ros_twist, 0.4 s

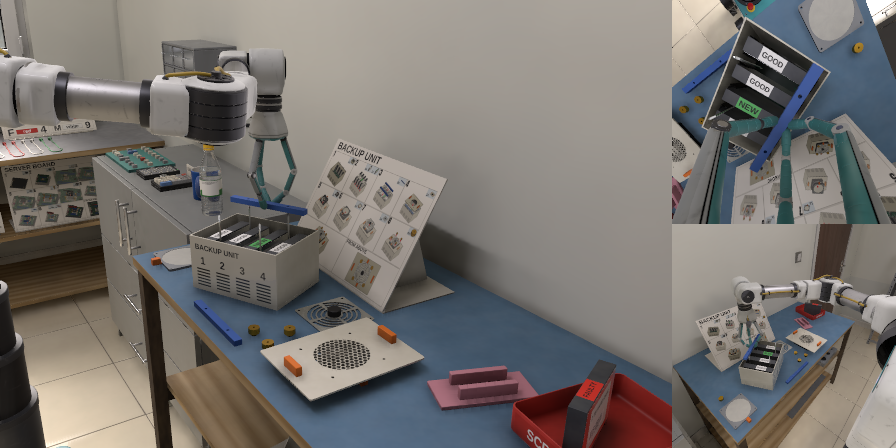R 593 -113 999, -4 -3 -100, 88 47 -5, 12, tips 0 -16 199, 7 8 197, -7 8 197. Base. Camera -37 -1368 1463, 51 79 -35, 84 -54 1

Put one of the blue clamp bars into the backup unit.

twist: {linear: {x: 0.002, y: 0.000, z: -0.023}, angular: {x: 0.02, y: -0.01, z: 0.00}}
gripper: {position: 0.000}
thumb: {thumb_x: 0.000, thumb_y: 0.000, thumb_z: 0.000}
index: {index_x: 0.000, index_y: 0.000, index_z: 0.000}
middle: {middle_x: 0.000, middle_y: 0.000, middle_z: 0.000}
cmd_vel: {linear: {x: 0.000, y: 0.000}, angular: {z: 0.000}}
